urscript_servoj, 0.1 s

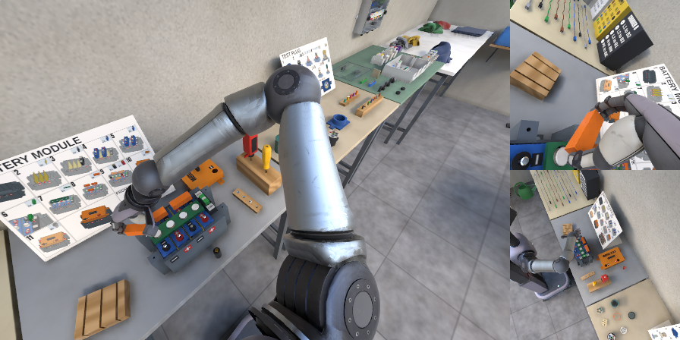R joints 132 39 41 118 -87 -25 28, 470 -35 166, -1 0 -100, 70 71 -1, 57, tips 12 5 104, 20 74 105, 5 74 105, -8 35 47. Torso joints 822. Base. Head -48 49. Camera 103 -60 642, 44 -49 -75, -75 -66 0
servoj([2.2963, 0.6731, 0.7091, 2.0540, -1.5221, -0.4362, 0.4970])
rq_move(76)
set_thumb([0.012, 0.005, 0.104])
set_index([0.020, 0.074, 0.105])
set_middle([0.005, 0.074, 0.105])
set_ring([-0.008, 0.035, 0.047])
set_torso([0.822])
set_base([0.000, 0.000, 0.0000])
set_head([-0.8445, 0.8466])

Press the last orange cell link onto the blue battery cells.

servoj([2.2104, 0.9692, 0.8375, 2.0828, -1.1425, -0.6256, -0.3219])
rq_move(123)
set_thumb([0.014, 0.028, 0.102])
set_index([0.019, 0.063, 0.105])
set_middle([0.005, 0.064, 0.104])
set_base([0.000, 0.000, -0.0001])
set_head([-0.8421, 0.8453])
